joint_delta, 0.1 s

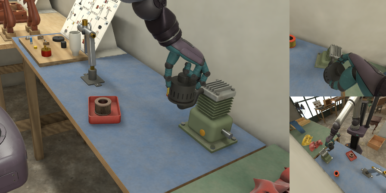R joints -11 18 -22 107 -13 21 32, 558 -92 172, 1 2 -100, 87 -49 0, 59, tips 17 11 125, 24 85 125, 7 86 125, -10 43 56, -22 42 50. Torso joints 647. Camera 11 -554 507, 59 65 -48, 77 -63 8

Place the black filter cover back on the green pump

R305570323453415640845485t499526496i498484499m499485498r500499500l500500500
